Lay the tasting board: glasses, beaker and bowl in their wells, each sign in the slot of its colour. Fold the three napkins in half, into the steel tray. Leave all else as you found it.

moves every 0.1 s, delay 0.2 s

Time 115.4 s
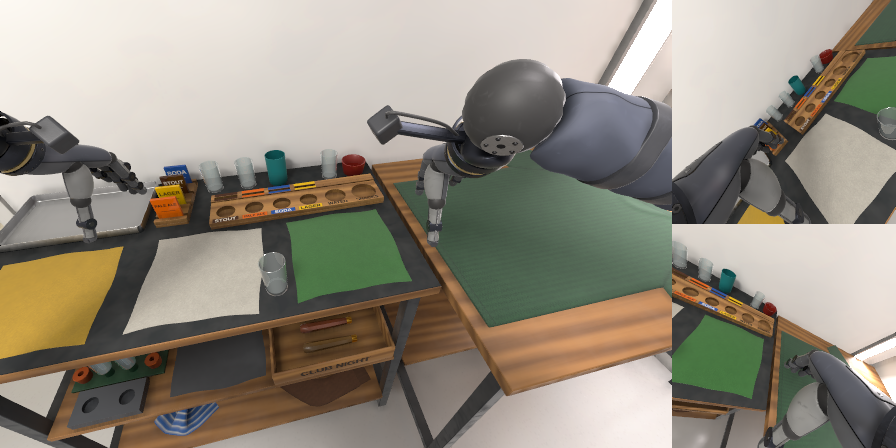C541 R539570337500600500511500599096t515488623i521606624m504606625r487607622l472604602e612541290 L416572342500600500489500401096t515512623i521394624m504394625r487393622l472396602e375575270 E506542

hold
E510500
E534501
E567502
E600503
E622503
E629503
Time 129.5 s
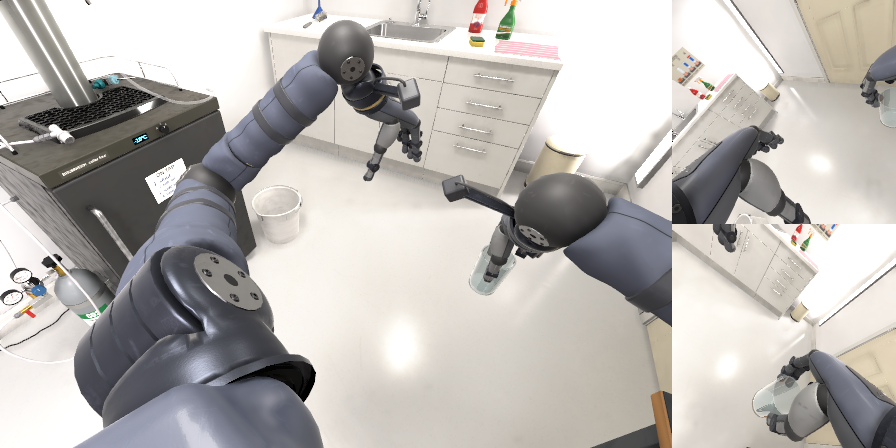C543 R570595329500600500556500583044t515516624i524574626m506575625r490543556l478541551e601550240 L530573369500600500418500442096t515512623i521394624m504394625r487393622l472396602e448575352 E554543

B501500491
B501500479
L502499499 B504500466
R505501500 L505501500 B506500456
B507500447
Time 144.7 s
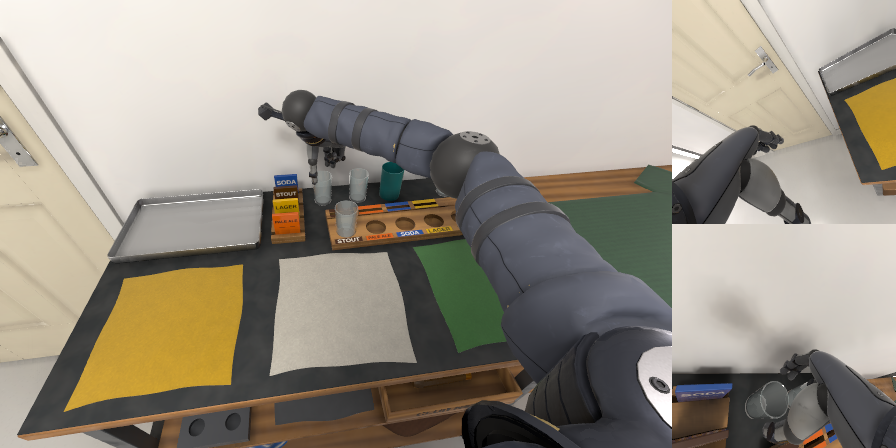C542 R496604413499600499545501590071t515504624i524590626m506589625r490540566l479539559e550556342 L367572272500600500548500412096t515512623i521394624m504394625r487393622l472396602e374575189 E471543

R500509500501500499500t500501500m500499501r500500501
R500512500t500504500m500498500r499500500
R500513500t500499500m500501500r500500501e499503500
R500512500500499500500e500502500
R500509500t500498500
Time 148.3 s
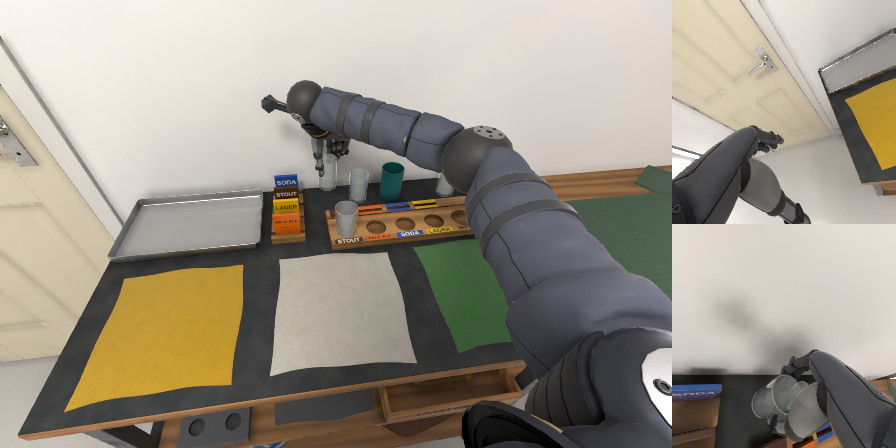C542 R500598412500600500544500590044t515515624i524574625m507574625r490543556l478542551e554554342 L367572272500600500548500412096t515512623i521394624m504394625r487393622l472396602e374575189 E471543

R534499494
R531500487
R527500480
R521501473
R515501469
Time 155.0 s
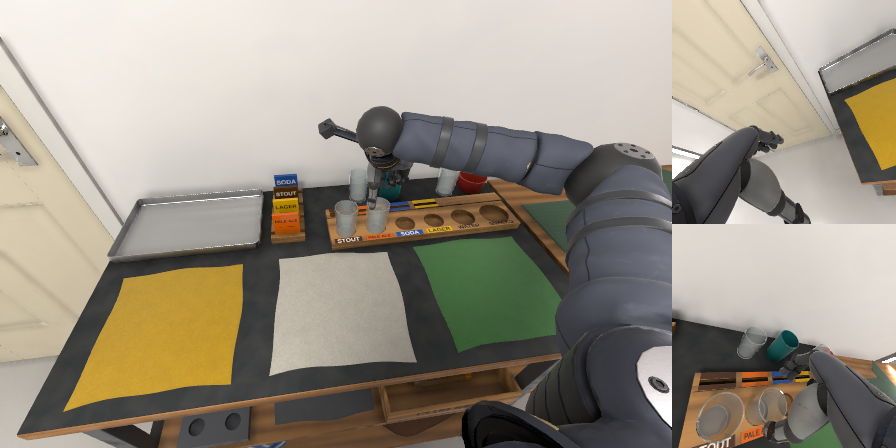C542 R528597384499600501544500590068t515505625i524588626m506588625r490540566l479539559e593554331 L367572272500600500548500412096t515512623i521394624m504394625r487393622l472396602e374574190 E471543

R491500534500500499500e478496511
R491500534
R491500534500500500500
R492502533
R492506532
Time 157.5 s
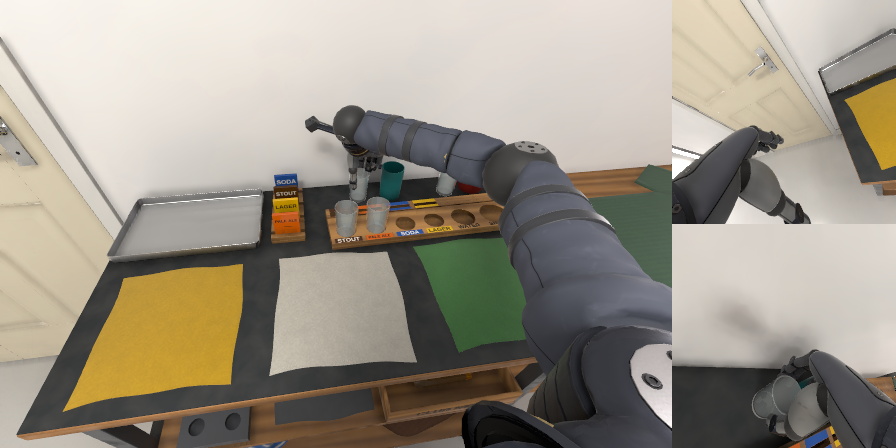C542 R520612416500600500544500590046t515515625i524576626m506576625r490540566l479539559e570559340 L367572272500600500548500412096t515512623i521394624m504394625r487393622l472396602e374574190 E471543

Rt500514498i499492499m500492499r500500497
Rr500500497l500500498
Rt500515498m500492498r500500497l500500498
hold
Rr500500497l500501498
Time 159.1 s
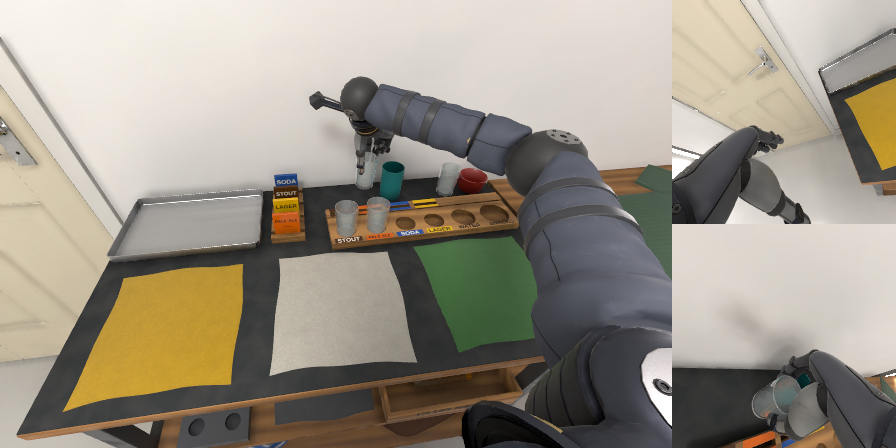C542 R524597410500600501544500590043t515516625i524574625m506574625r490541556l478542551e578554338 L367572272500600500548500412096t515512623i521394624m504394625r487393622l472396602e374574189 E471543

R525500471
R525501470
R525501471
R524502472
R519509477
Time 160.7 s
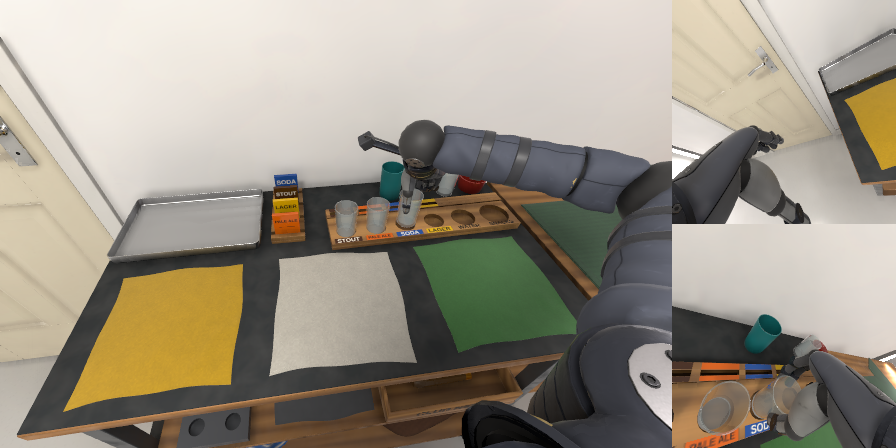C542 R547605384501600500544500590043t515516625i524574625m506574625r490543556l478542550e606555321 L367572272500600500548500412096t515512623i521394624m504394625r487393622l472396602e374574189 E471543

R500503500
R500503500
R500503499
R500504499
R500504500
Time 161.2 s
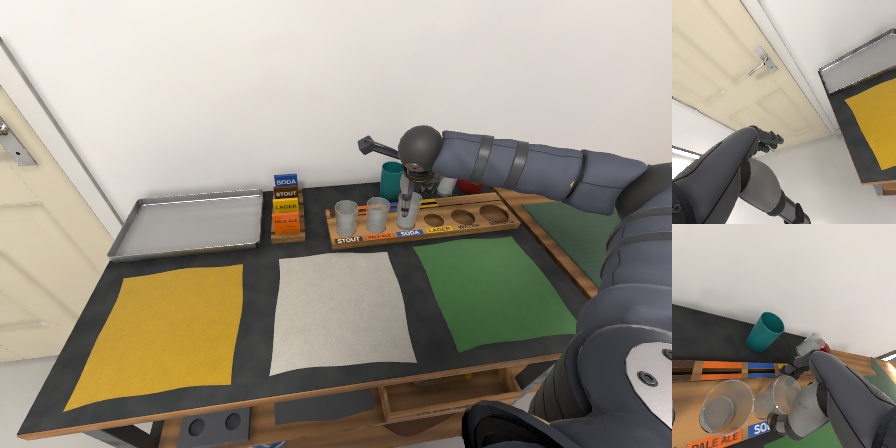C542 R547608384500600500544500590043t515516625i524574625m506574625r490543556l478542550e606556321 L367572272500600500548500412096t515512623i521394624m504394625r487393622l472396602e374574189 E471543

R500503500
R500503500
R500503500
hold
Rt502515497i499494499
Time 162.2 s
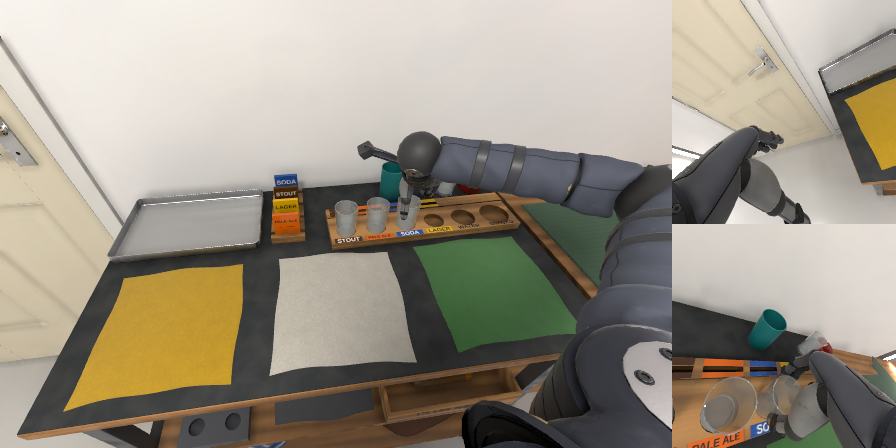C542 R547610384500600500544500590043t515516624i524574625m506574625r490543556l478542550e606556321 L367572272500600500548500412096t515512623i521394624m504394625r487393622l472396602e374575190 E471543

hold
R500500500
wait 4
Rt500508499i499497499m500496499
Rt499500500i500499500m500499500
Rt500498500i500501500m500501500
Rt500498500i500503500m500503500
Rt500497500i500504500m500504500
Rt500493500i500509500m500509500r500499502l500499501
Rt500491500i500511500m500511500r500497503l501498505
Rt500494500r500498506l500499504
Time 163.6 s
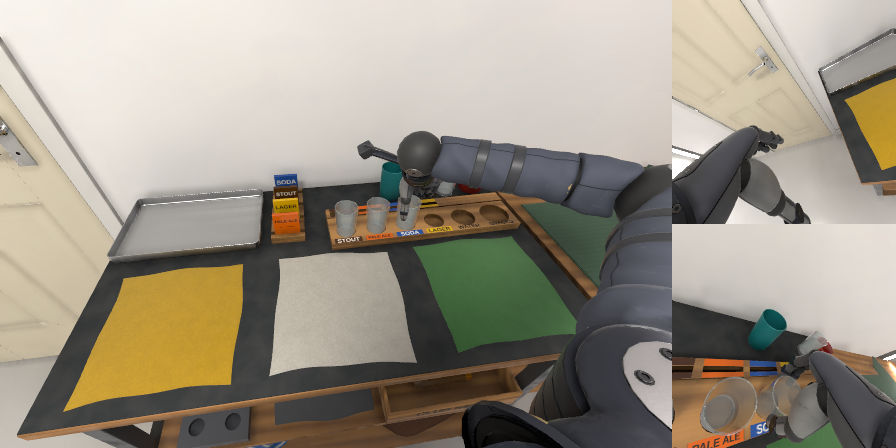C542 R547610384500600500544500590049t515513624i524577625m506577625r490543556l478542550e606556321 L367572272500600500548500412096t515512623i521394624m504394625r487393622l472396602e374574189 E471543

Rr500499504l501498504
Rl500499504
Rr500500502l501499504
Rr500500502
Rr500500502
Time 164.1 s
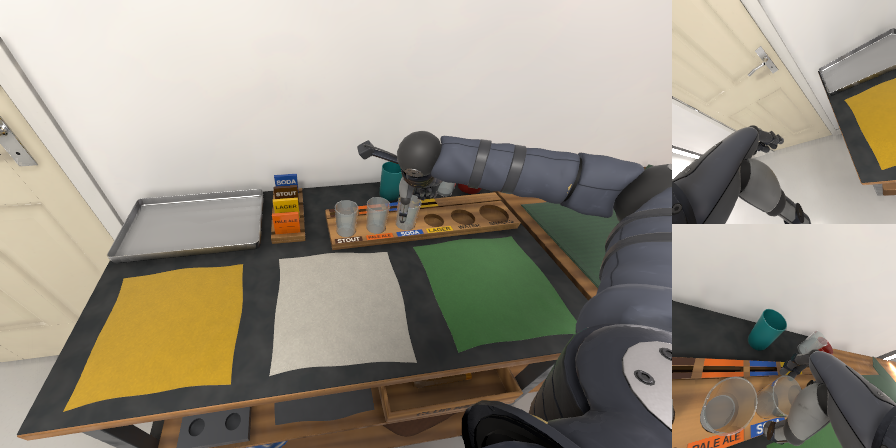C542 R547610384500600500544500590068t515505624i524588625m506588625r490541561l479539556e606556321 L367572272500600500548500412096t515512623i521394624m504394625r487393622l472396602e374574189 E471543

Rr500500502l500500501
Rr500500502
Rr500500502
hold
R500498500
R500494500
R500486500
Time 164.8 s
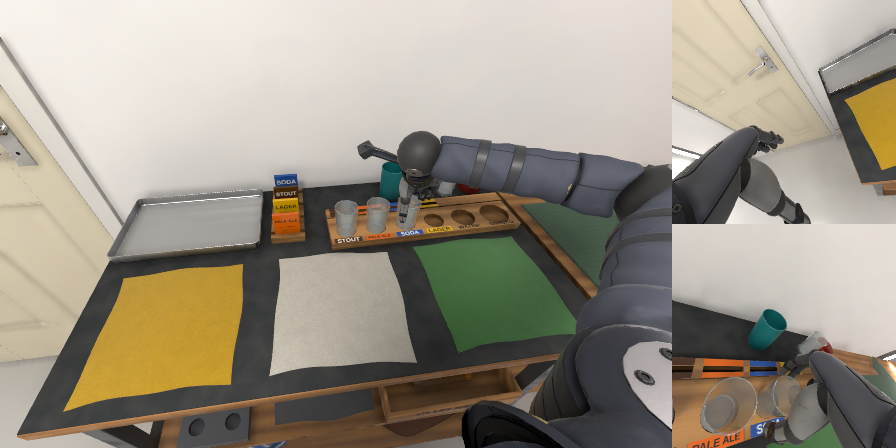C542 R547610384500600500544500590068t515505624i524588625m506588625r490540566l479539559e606556321 L367572272500600500548500412096t515512623i521394624m504394625r487393622l472396602e374574189 E471543

R500479499
R503474503
R509473509
R515478516
R520489522
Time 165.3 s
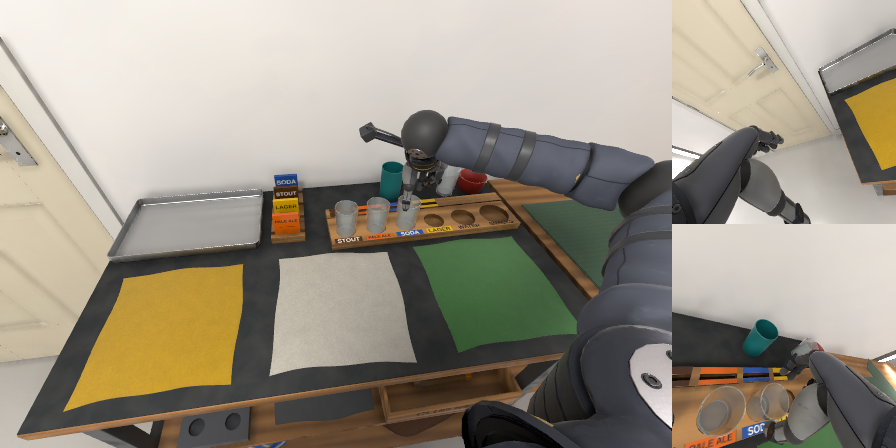C542 R548600385500600500544500590068t515505624i524588625m506588625r490540566l479539559e606555321 L367572272500600500548500412096t515512623i521394624m504394625r487393622l472396602e374574189 E471543

R524497525
R525500526
R524500526
R524500526
R523500526
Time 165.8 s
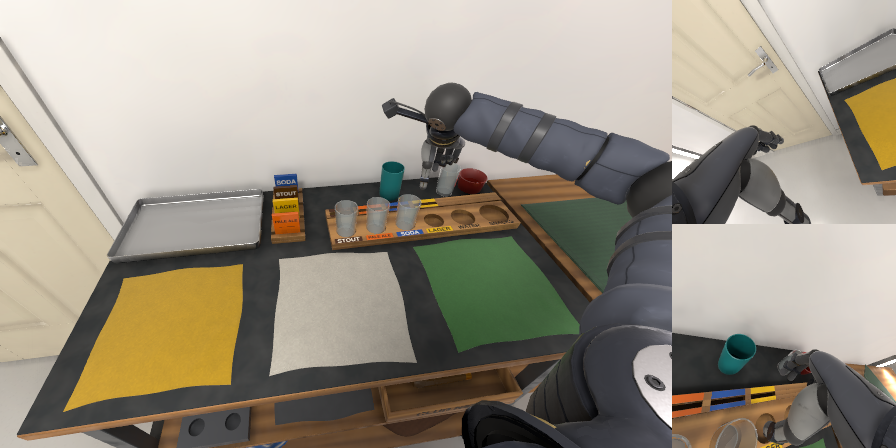C542 R559595397500600499544501590068t515505624i524588625m506588625r490540566l479539559e608554319 L367572272500600500548500412096t515512623i521394624m504394625r487393622l472396602e374574189 E471543

R523500526
R524500527e496497505
R525500527
R524500526
R523504525
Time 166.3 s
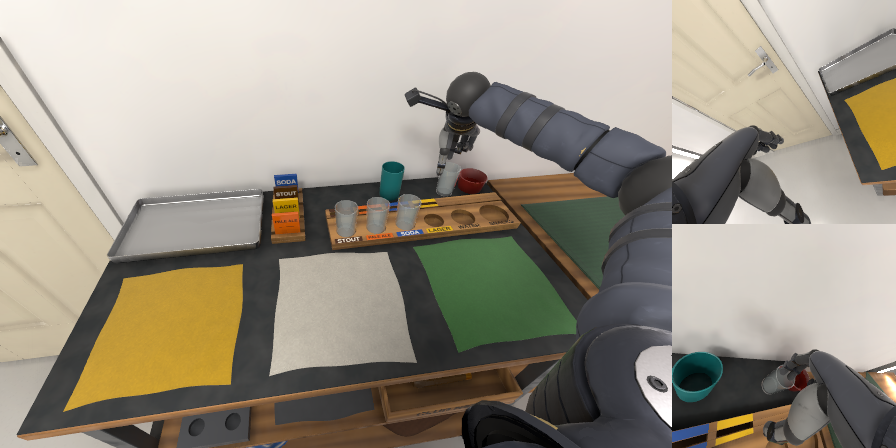C542 R572595411500600499544501590068t515505624i524588625m506588625r490540566l479539559e606553321 L367572272500600500548500412096t515512623i521394624m504394625r487393622l472396602e374574189 E471543

R519511522
R512522515
R506529508
R502529503
R500524500
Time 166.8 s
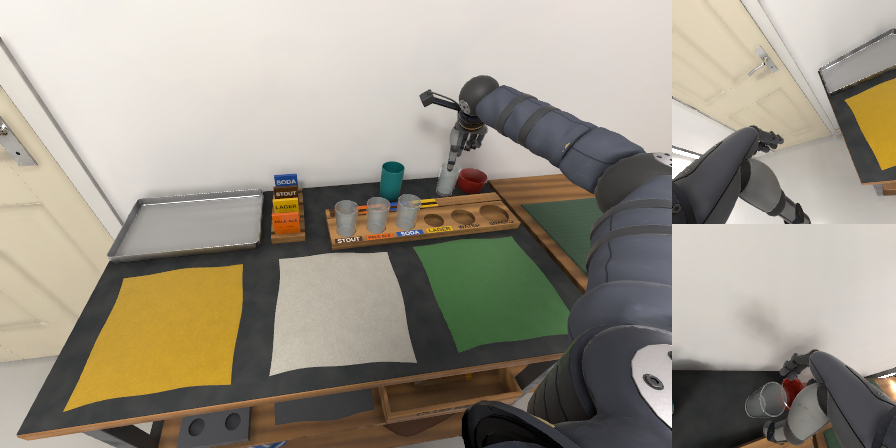C542 R582602422500600499544501590068t515505624i524588625m506588625r490540566l479539559e601555325 L367572272500600500548500412096t515512623i521394624m504394625r487393622l472396602e374574189 E471543

R500517499
R500510500
R500504500
hold
hold
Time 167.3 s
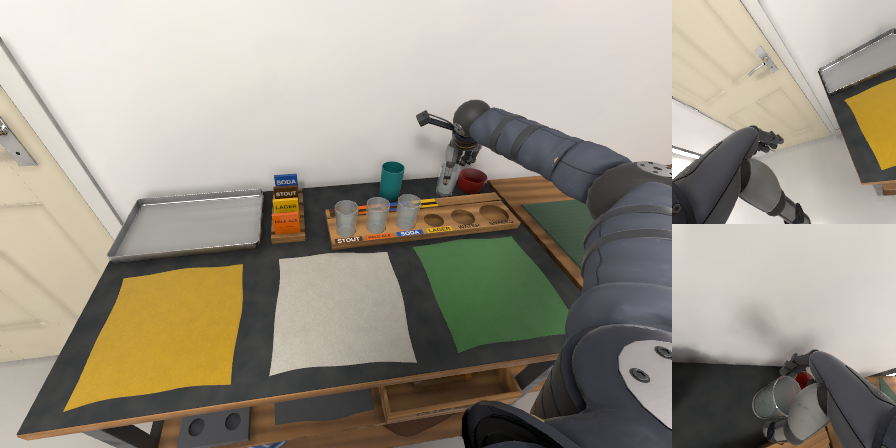C542 R582612423500600500544500590068t515505624i524588625m506588625r490540566l479539559e601558325 L367572272500600500548500412096t515512623i521394624m504394625r487393622l472396602e374574189 E471543

Rt500505500i500495500m500496500
R501499500t500513500i500487500m500488500
Rm500488500
Rt500511500i500490500m500489500
Rt500501500i499500500m500501500
Rt500506499i499499499m500500499r500500498l500501498
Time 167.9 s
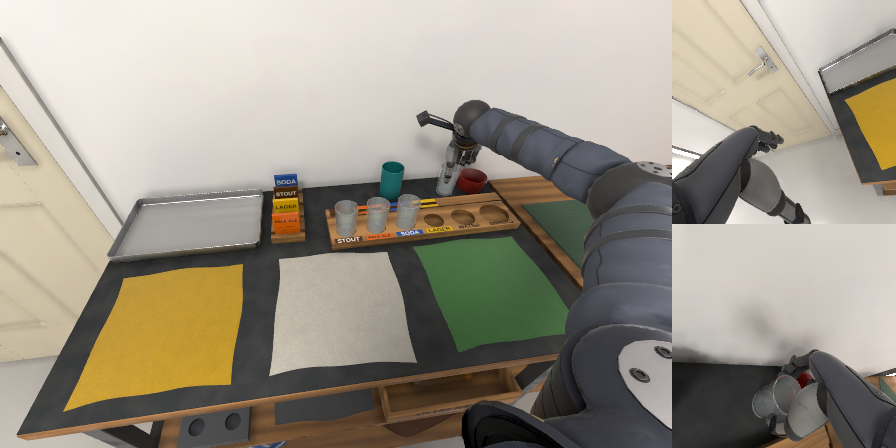C542 R582612423500600500544500590046t515516624i524576625m506577625r490540566l479539559e601558325 L367572272500600500548500412096t515512623i521394624m504394625r487393622l472396602e374574189 E471543

Rt501512498i499497499m500498499r500500497l501500497
Ri500495499m500496499l501501497
R500499499t501513498i500491499m500492499r500500497l501501497
R500494499r500500497
R501488499i499491499l500500498
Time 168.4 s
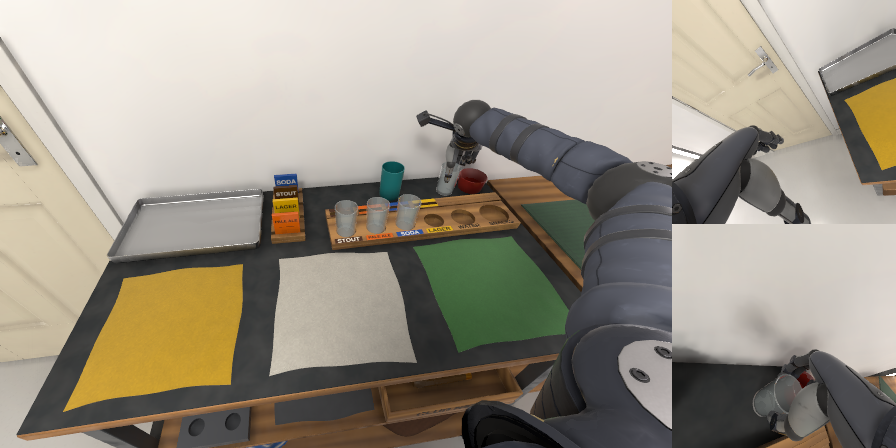C542 R582612423500600500544500590044t515518624i524577625m506577625r490540563l479540556e601558325 L367572272500600500548500412096t515512623i521394624m504394625r487393622l472396602e374574189 E471543

R500480499r500500497l500500498
R499474498l500500498
R496471491
R493473483t500514498r499501498l500501498
R489482475
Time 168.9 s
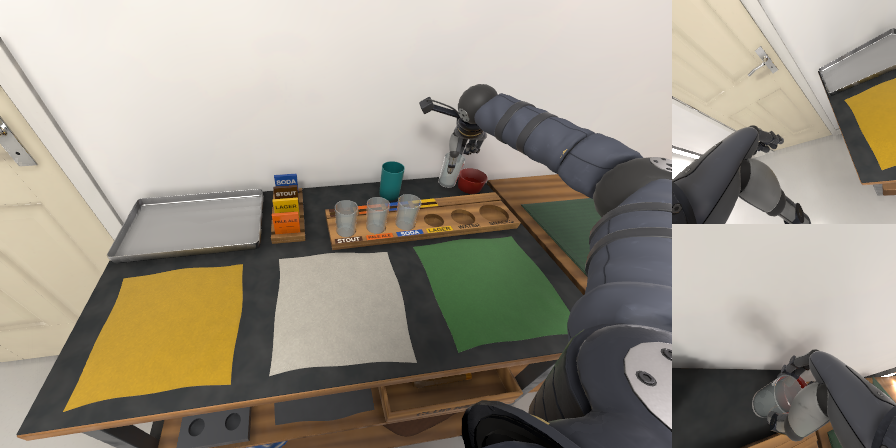C542 R582603422500600500544500590043t515518624i524575625m507576625r491540559l479540553e602556324 L367572272500600500548500412096t515512623i521394624m504394625r487393622l472396602e374574189 E471543

R486493469e517494486
R484500466t501514498i499493499r500501499l500501499
R484501466
R484501466
R484501466r500501499
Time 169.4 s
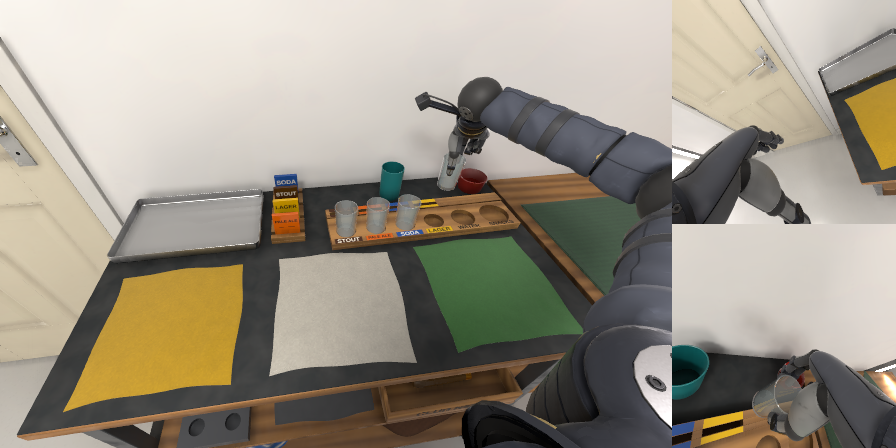C542 R575597407500600500544500590043t515518624i524575625m507576625r490542557l478542551e609553318 L367572272500600500548500412096t515512623i521394624m504394625r487393622l472396602e374574189 E471543

R483501466500499500500
R484503468
R488511476
R492518485
R497518493
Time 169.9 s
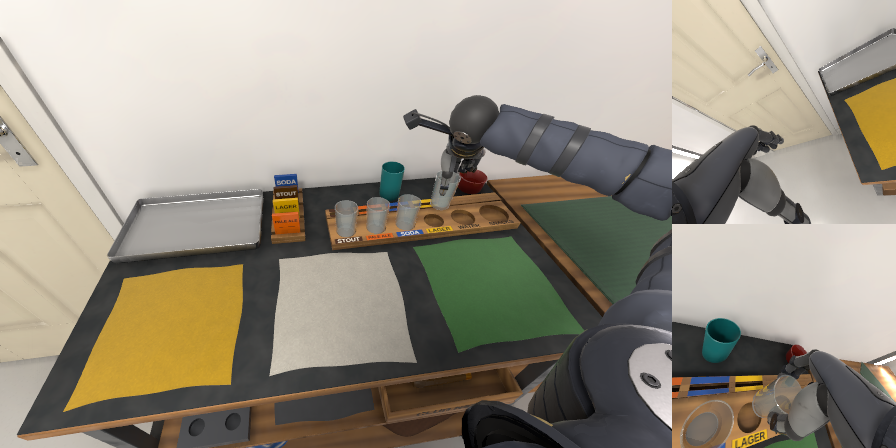C542 R567598389500600501544499590043t515518624i524575625m507576625r490543556l478542551e615553311 L367572272500600500548500412096t515512623i521394624m504394625r487393622l472396602e374574189 E471543

R499514497
R500507499
hold
hold
hold
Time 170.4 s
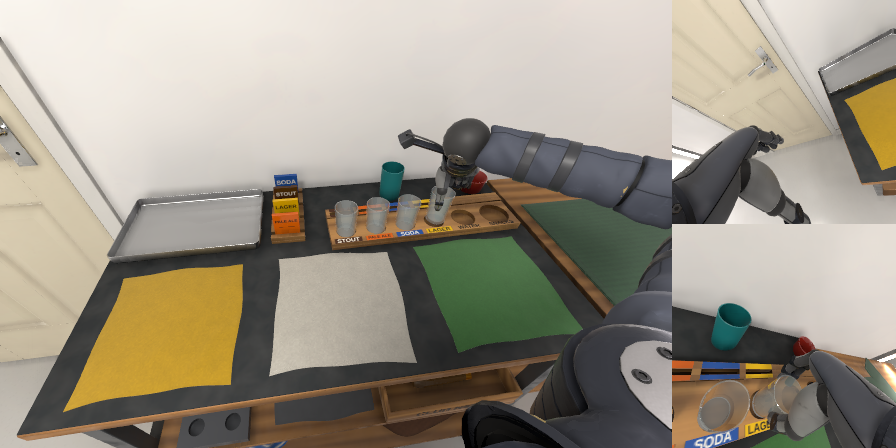C542 R565605386500600500544500590043t515518624i524575625m507576625r490543556l478542551e616554310 L367572272500600500548500412096t515512623i521394624m504394625r487393622l472396602e374574189 E471543

R499501500499501500500
R498503500499501499500
R498504500
R499504500
R500503500
R500503500
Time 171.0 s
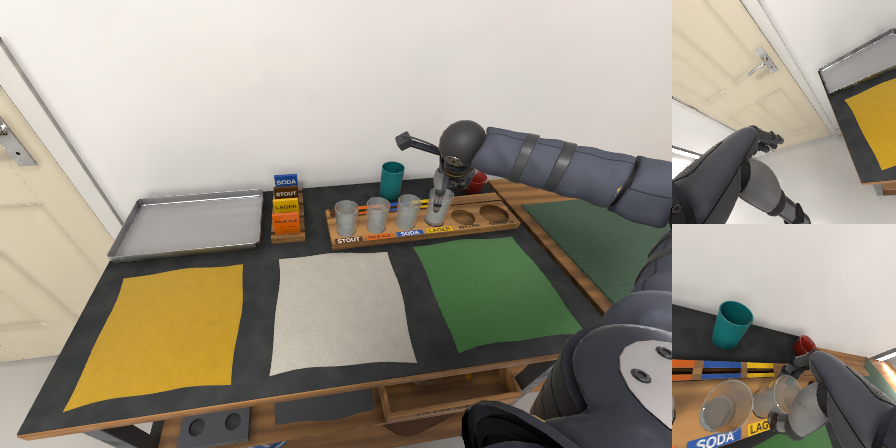C542 R565607386501600499544500590043t515518624i524575625m507576625r490543556l478542551e615554311 L367572272500600500548500412096t515512623i521394624m504394625r487393622l472396602e374574189 E471543

R500503500
R500503500
R500503500
R500504499
R500504499
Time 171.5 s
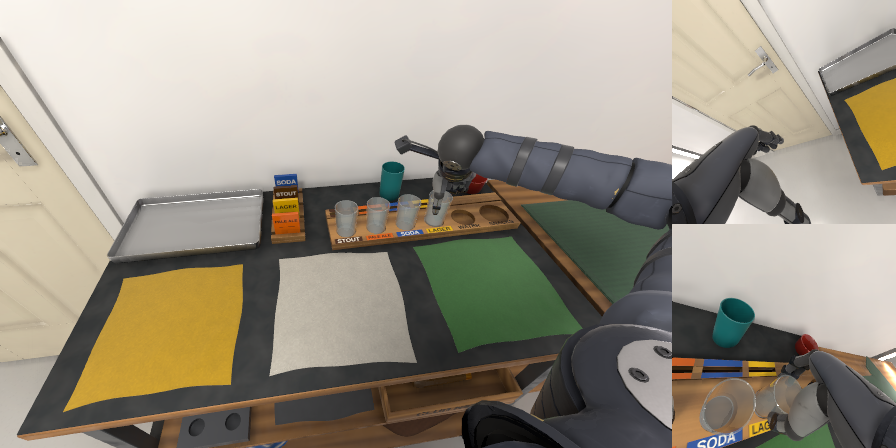C542 R565609386501600499544500590043t515518624i524575625m507576625r490543556l478542551e615554311 L367572272500600500548500412096t515512623i521394624m504394625r487393622l472396602e374574189 E471543

R500503500
hold
hold
R501502500
R500500500
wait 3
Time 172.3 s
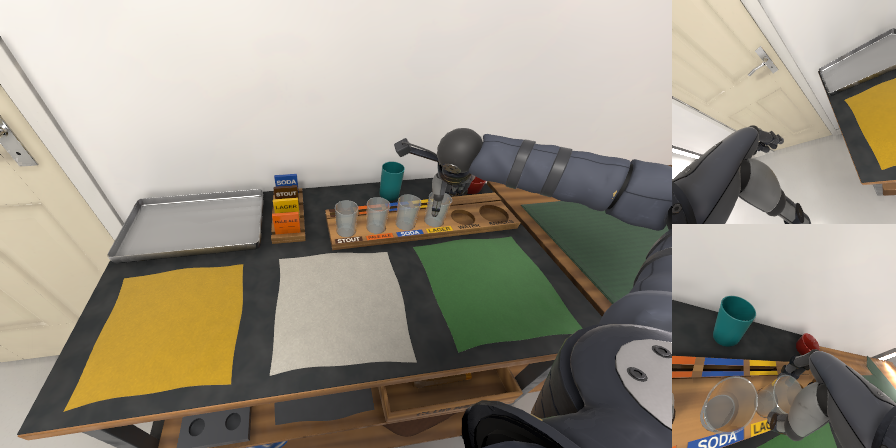C542 R565610386501600499544500590043t515517624i524575625m507576625r490543556l478542551e615555311 L367572272500600500548500412096t515512623i521394624m504394625r487393622l472396602e374575189 E471543

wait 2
Rt501511498i500494499m499495498
Rt500504500i500498500m500498500
Rt500499500i500501500m500501500
Rt500498500i500502500m500502500
Rt500497500i500504500m500503500
Rt500496500i500504500m500504500
Rt500490500i500510500m500510500r500498503l500499501
Ri500509500r500498506l501498505
Rr500499505l500498504
Rr500500503l501498506
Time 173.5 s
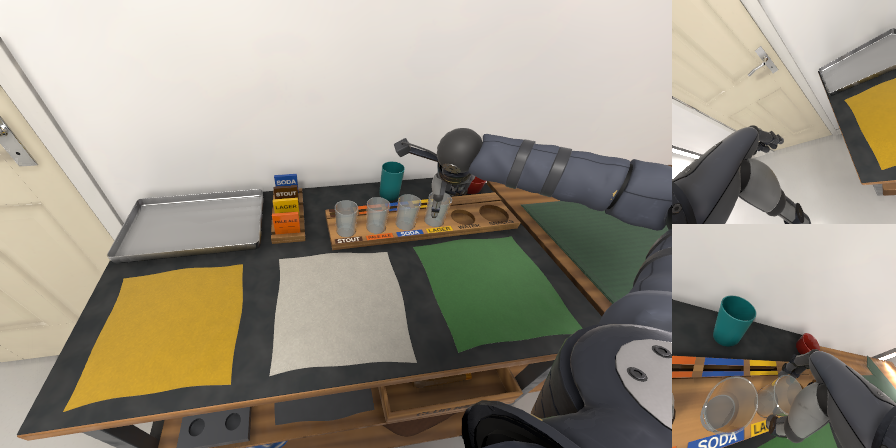C542 R565610386501600499544500590055t515511624i524581625m506582625r490542556l478542551e615555311 L367572272500600500548500412096t515512623i521394624m504394625r487393622l472396602e374574189 E471543

Rr500500502
Rr500500502l501500504
Rr500500502l500500502
Rr500500502
Rr500500502
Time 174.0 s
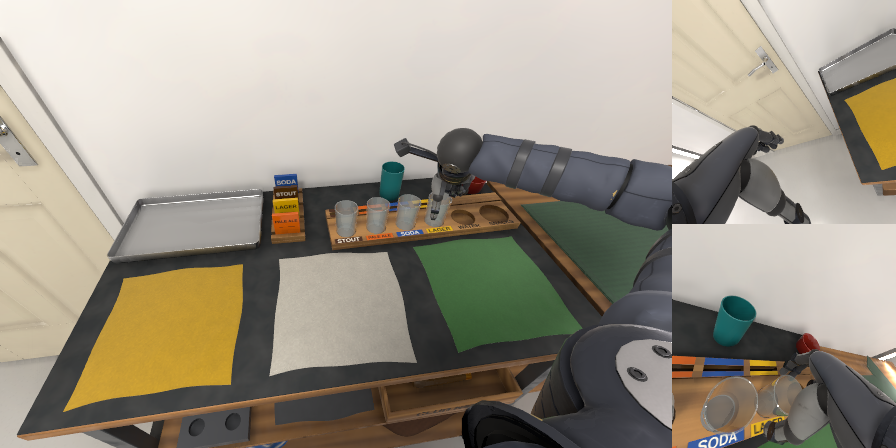C542 R565610386501600499544500590068t515505624i524588625m506588625r490541563l479539559e615555311 L367572272500600500548500412096t515512623i521394624m504394625r487393622l472396602e374574189 E471543

Rt500498500i499503500m500503500r500500502
R501496500t500495500i499506500m500506500
R501490500m500505500
R500483500i500503500
R499478500
R498474503
R495473508
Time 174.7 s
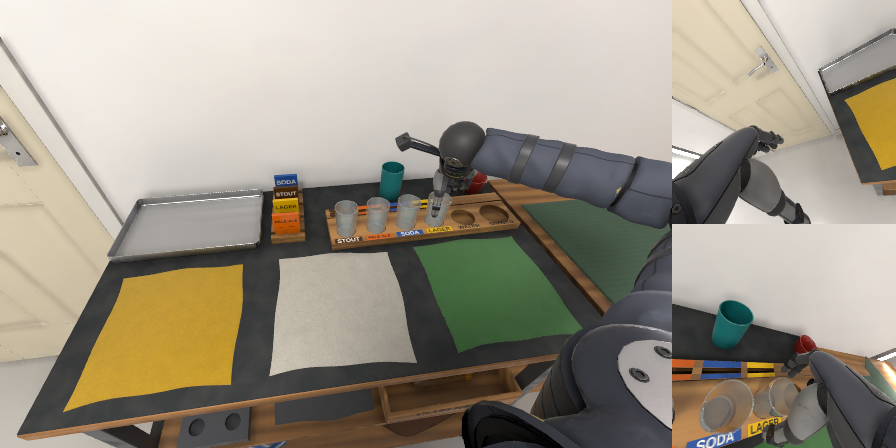C542 R565606386501600499544500590078t515500624i523593625m506593625r490541566l479539559e615554311 L367572272500600500548500412096t515512623i521394624m504394625r487393622l472396602e374574189 E471543

R489480515
R484489522
R482496526
R481498527501500501500
R481499527
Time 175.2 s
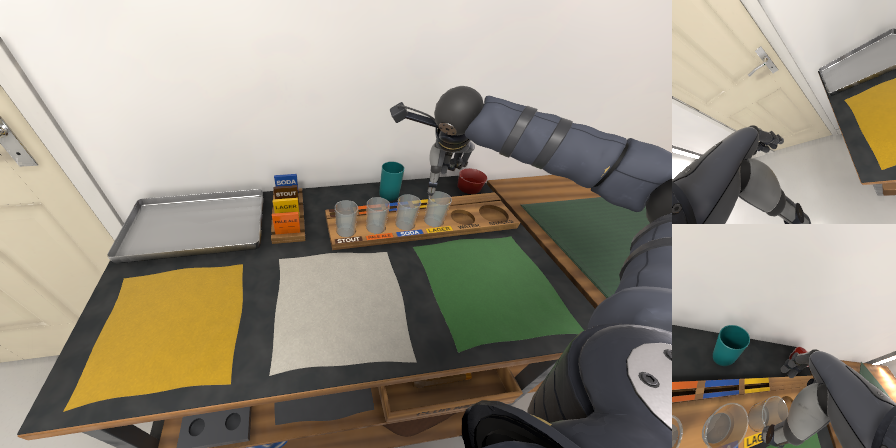C542 R561595392501600499544500590079t515500624i523593625m506593625r490541566l479539559e610554317 L367572272500600500548500412096t515512623i521394624m504394625r487393622l472396602e374575189 E471543

R482500526
R481500526e476497518
R481500527e474497517
R482501527
R483506525
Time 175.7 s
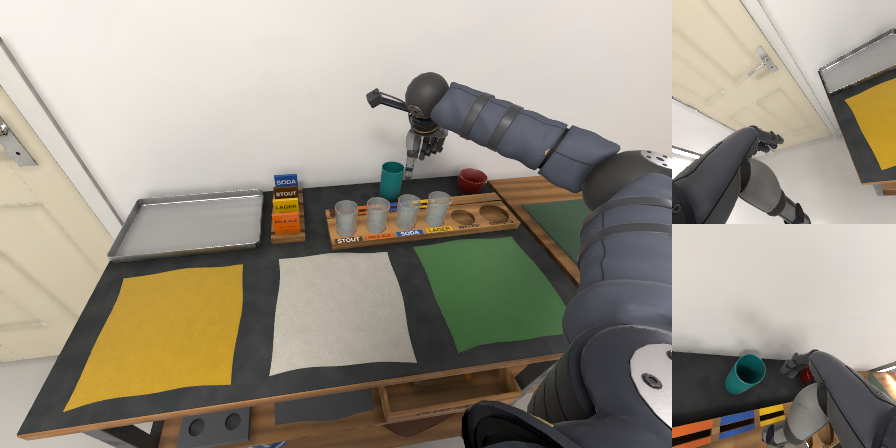C542 R550594407500600499544501590079t515500624i523593625m506593625r490541566l479539559e597554328 L367572272500600500548500412096t515512623i521394624m504394625r487393622l472396602e374574189 E471543

R487515519
R492524512
R497527505
R500524502
R500519500
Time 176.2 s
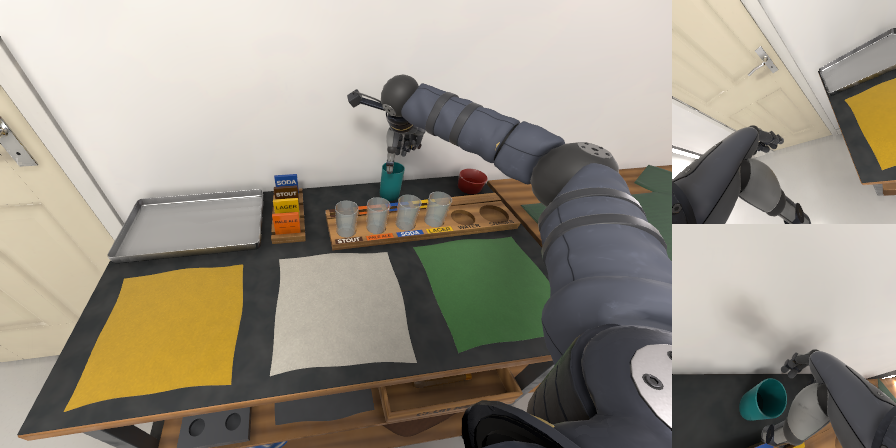C542 R543600418500600499544500590079t515500624i523593625m506593625r490541566l479539559e585557335 L367572272500600500548500412096t515512623i521394624m504394625r487393622l472396602e374575189 E471543

R500514499
R499507500
R500502500
hold
hold
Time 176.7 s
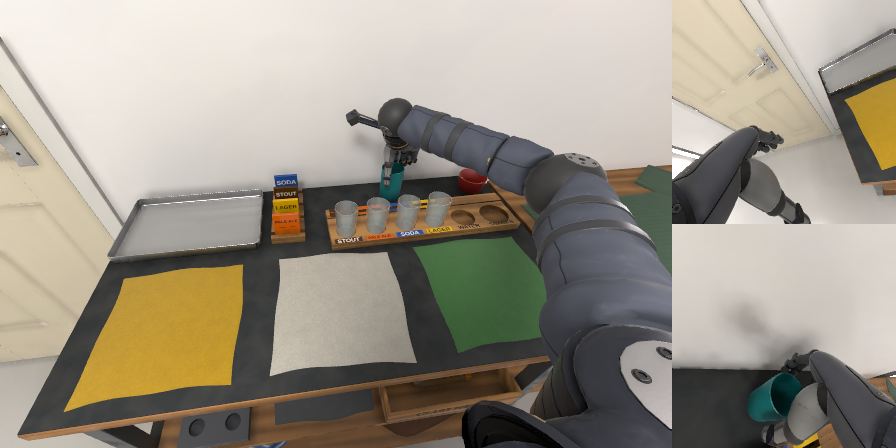C542 R542610419500600500544500590079t515500624i523593625m506593625r490541566l479539559e584561335 L367572272500600500548500412096t515512623i521394624m504394625r487393622l472396602e374575189 E471543

Rt500508500i500492500m500492500
Rt500512500i500487500m500488500
Rt500512500i500488500m500488500
Rt500501500i500499500m500498500
Rt500505500i500498500m500498500r500500499
Rt501509500i500495500m500496500r500500497l501500498
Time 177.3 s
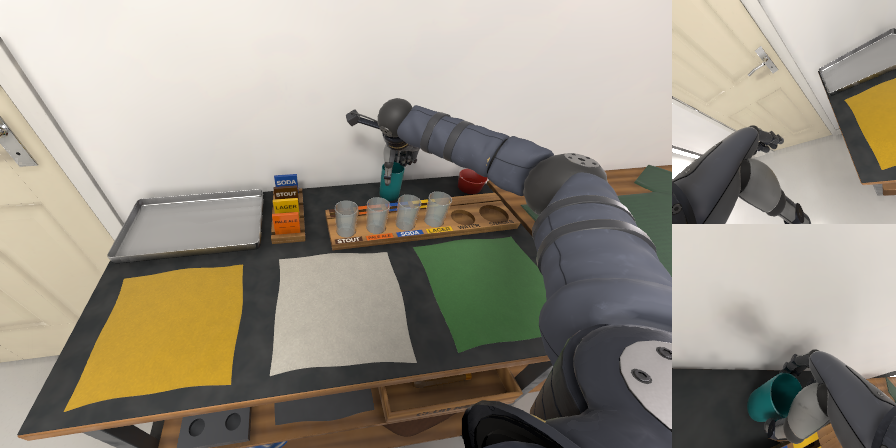C542 R542610419500600500544500590057t515510624i523582625m506583625r490541566l479539559e584561335 L367572272500600500548500412096t515512623i521394624m504394625r487393622l472396602e374575189 E471543

Rt501513499i500493500m500494499
Rr500500497l501501497
Rt500512498i499493499m500494499r500500497
Rt500511499l501500498
Rr500500497l500500498
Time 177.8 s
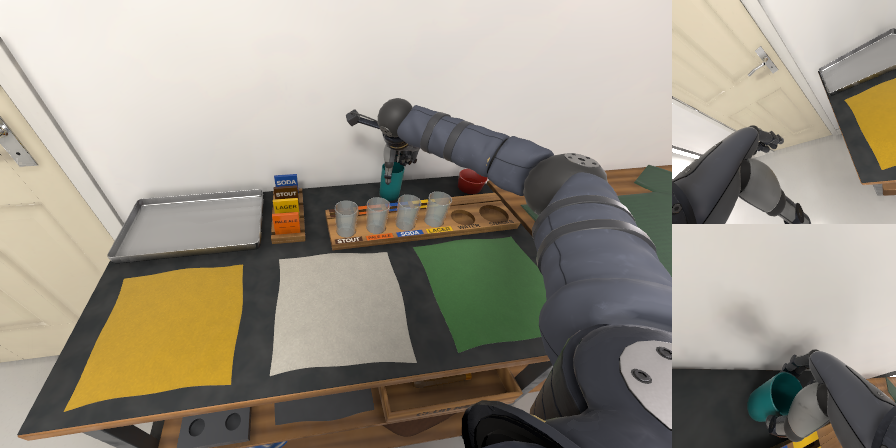C542 R542610419500600500544500590052t515514625i524581626m506581625r490541563l479539557e584561335 L367572272500600500548500412096t515512623i521394624m504394625r487393622l472396602e374575189 E471543

Rl500500498
hold
Rt501512499i500494500r500501497l500501498
hold
R500497500
